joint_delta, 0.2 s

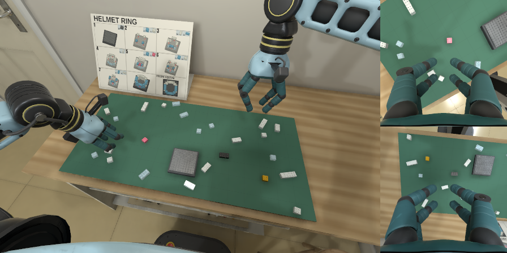R joints 110 25 -104 79 120 -98 -42, 472 -103 1022, -25 -2 -97, -9 100 0, 24, tips 19 -20 130, 19 20 130, -19 20 130, -19 -20 130. L joints -41 71 39 141 -104 76 -84, 366 296 915, 32 -20 -93, -53 -85 0, 23, tips 19 19 131, 19 -20 130, -19 -20 130, -19 20 130. Torso joints 663. Base. Head 10 53. Camera 126 14 1354, 59 10 -80, 17 -98 0

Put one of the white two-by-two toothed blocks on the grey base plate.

R466520481470480494437504t500498500i500502501m500502501r500498501 L501502499500500499501504t500502501i500498501m500498501r500502501 T499 B500500500 E501500
